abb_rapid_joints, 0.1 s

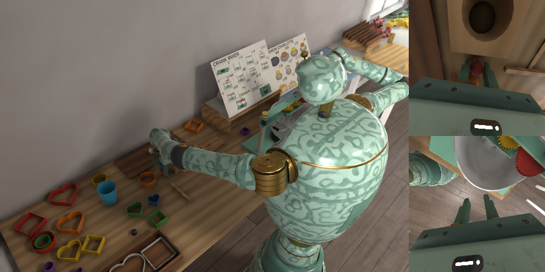R joints 109 103 -84 136 -126 133 -60, 256 -420 1118, -1 2 -100, 70 -71 -1, 31. L joints 82 22 -107 42 -105 78 -95, 599 267 849, -1 1 -100, -100 7 1, 28. Torso joints 373. Base. Camera -301 803 1943, 57 -50 -65, -66 -75 0
T_ROB_R: MoveAbsJ [108.9,103.3,-84.4,135.5,-126.4,132.7,-59.8], vmax, fine, tool0;
T_ROB_R: g_MoveTo 30.8;
T_ROB_L: MoveAbsJ [81.6,21.8,-106.9,42.4,-105.0,78.3,-95.0], vmax, fine, tool0;
T_ROB_L: g_MoveTo 28.0;
Set_torso [372.5];
Set_base [0.0,0.0,0.0];

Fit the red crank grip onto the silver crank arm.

T_ROB_L: MoveAbsJ [82.2,22.4,-107.0,43.7,-105.2,78.6,-94.6], vmax, fine, tool0;
T_ROB_L: g_MoveTo 0.1;
Set_base [0.0,0.1,0.0];
